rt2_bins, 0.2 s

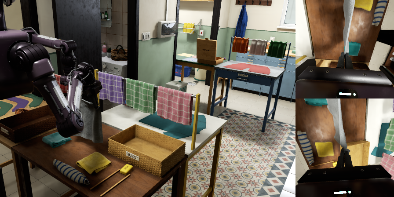R 435 -166 310, 27 0 -96, 96 1 27, 2. L 438 48 309, 0 0 -100, -100 -1 0, 3. Base. Camera -465 -1200 839, 75 57 -34, 61 -79 3

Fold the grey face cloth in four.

0 128 128 128 128 128 128 248 128 128 128 128 128 128 247 128 128 128
